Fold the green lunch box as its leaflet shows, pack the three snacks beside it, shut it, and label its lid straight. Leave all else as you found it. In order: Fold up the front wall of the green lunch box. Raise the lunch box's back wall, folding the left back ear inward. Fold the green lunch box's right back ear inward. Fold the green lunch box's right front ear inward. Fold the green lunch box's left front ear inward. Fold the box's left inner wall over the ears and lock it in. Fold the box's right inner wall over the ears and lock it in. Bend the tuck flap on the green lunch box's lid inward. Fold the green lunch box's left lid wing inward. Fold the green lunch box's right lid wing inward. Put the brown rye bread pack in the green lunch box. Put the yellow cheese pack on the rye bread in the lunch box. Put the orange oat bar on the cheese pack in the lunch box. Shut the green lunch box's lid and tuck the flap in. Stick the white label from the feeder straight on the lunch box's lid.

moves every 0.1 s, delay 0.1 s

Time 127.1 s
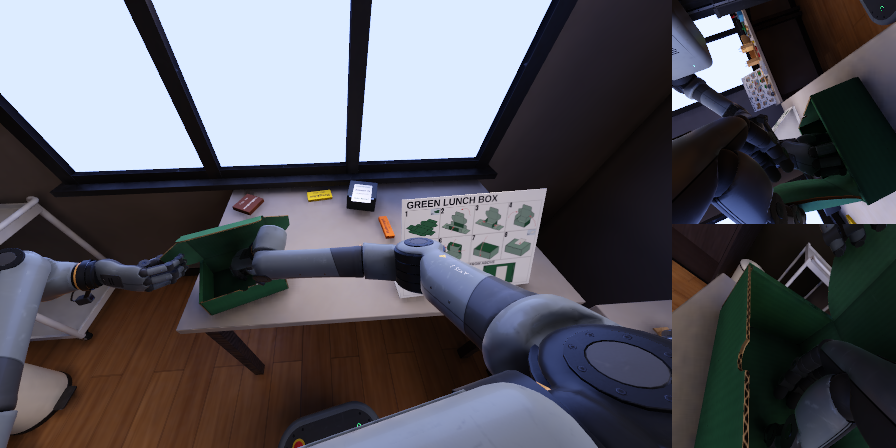C546 R429658346500600509401499516026t517525624i525568625m506568624r485569621e536592313 L394622333547534581414499551036t516481624i526428625m506428624r485428621e387603230 E486546

Rt503502500 L533507512500489500500t502495499
Ri500501500 L529505521500486500500
Ri500501500 L523504527500484500500t502496500
L517503530500483499500
L513503532500483499500t501496500
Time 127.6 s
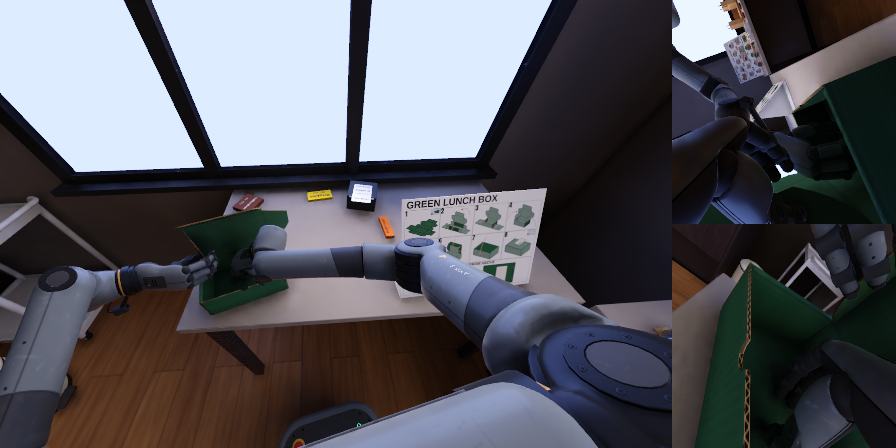C546 R429659346500600509401498516026t517525623i525568624m506568624r485569621e536592313 L409624339527534590404499529034t517479623i526428625m506428624r485428621e395611221 E486546

L507504535500483500500
L503505533500485500500
Rt504501501 L500503510500495500500
L497500484500506500500t499499500
L493499471500511500500t499500500
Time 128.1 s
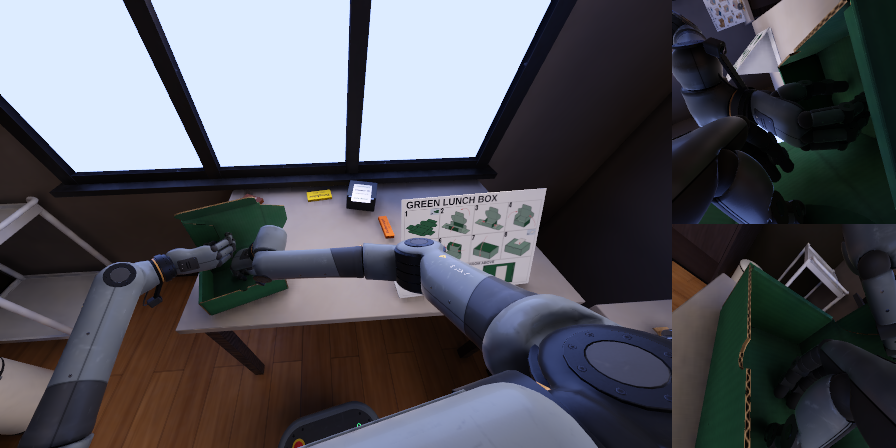C546 R429658345500600509401498516026t517526623i526569625m506568624r485569621e536592313 L413625351504534594400500505030t518476623i526428625m506428624r485428621e400614223 E486546

Ri500499500 L490498471500512500500t499501500
L484497475499512500500t499502500
L477496478499512500500t499502500
L472494479500511499500t499502500
L469492478500509499500
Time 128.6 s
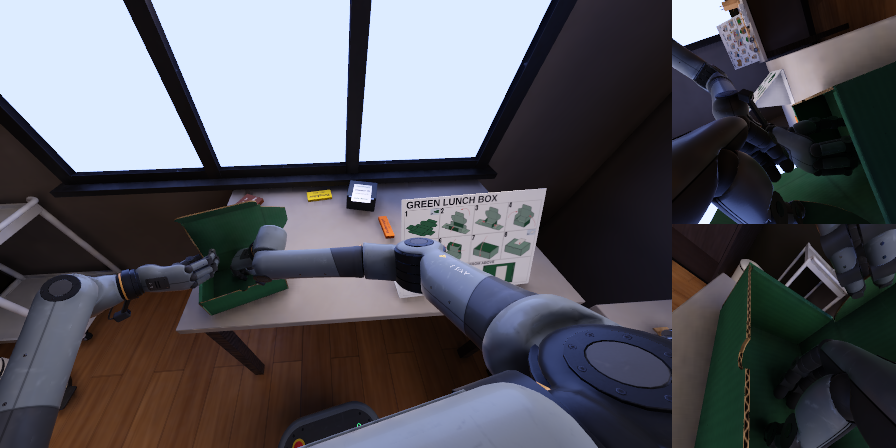C546 R429658345500600509401499516025t517526624i525568625m506568624r485569621e536592313 L408623336523534591403499525032t517477623i526428625m506428624r485428621e395611216 E486546

L467489475500508500500t500501500e486486493
L469488474500506500500e487486490
L480492484
Rt503501500
hold
